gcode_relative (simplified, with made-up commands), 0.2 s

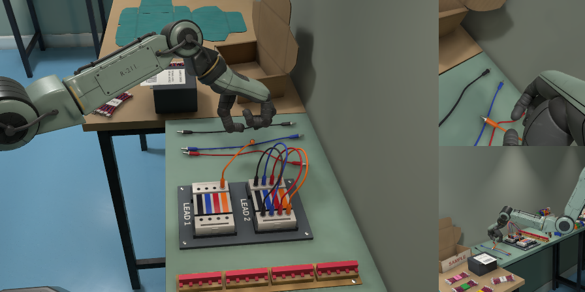R 656 214 58, 9 -20 -98, 99 7 7, 7, tips 22 37 128, 24 75 130, 8 53 89, -13 48 80. Base. Camera 516 -525 633, 8 77 -64, 100 -9 1

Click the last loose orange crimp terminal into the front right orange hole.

G91 G1 X5.2 Y3.6 Z-8.1 A2.5 B2.3 C-7.2 S7.2
